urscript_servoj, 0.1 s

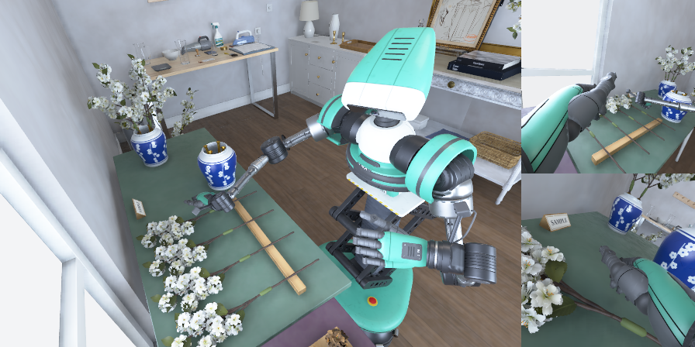R joints 72 29 -66 63 7 -98 115, 676 -354 790, 26 -30 -92, 9 -94 33, 0, tips 65 96 80, 22 64 95, 4 66 101, -12 61 96, -30 55 81. L joints 14 25 40 132 101 -90 18, 381 237 1047, 2 -84 -54, -89 24 -40, 0, tips 64 -95 80, 22 -64 95, 5 -66 100, -12 -61 95, -30 -56 82. Torso joints 183. Base. Camera 781 525 1591, -34 -73 -60, -88 47 -9
servoj([1.2495, 0.5059, -1.1510, 1.1044, 0.1161, -1.7048, 2.0093]) # right
rq_move(255) # right
set_thumb([0.065, 0.096, 0.080]) # right
set_index([0.022, 0.064, 0.095]) # right
set_middle([0.004, 0.066, 0.101]) # right
set_ring([-0.012, 0.061, 0.096]) # right
set_little([-0.030, 0.055, 0.081]) # right
servoj([0.2472, 0.4421, 0.7026, 2.3053, 1.7665, -1.5624, 0.3077]) # left
rq_move(255) # left
set_thumb([0.064, -0.095, 0.080]) # left
set_index([0.022, -0.064, 0.095]) # left
set_middle([0.005, -0.066, 0.100]) # left
set_ring([-0.012, -0.061, 0.095]) # left
set_little([-0.030, -0.056, 0.082]) # left
set_torso([0.183])
set_base([0.000, 0.000, 0.0000])

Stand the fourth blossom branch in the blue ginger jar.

servoj([1.2434, 0.5000, -1.1523, 1.0921, 0.1122, -1.6943, 2.0148]) # right
set_thumb([0.064, 0.095, 0.079]) # right
set_index([0.023, 0.064, 0.095]) # right
set_ring([-0.012, 0.061, 0.095]) # right
set_little([-0.030, 0.056, 0.082]) # right
set_thumb([0.065, -0.096, 0.080]) # left
set_index([0.023, -0.064, 0.095]) # left
set_middle([0.005, -0.066, 0.101]) # left
set_base([0.000, 0.000, -0.0001])
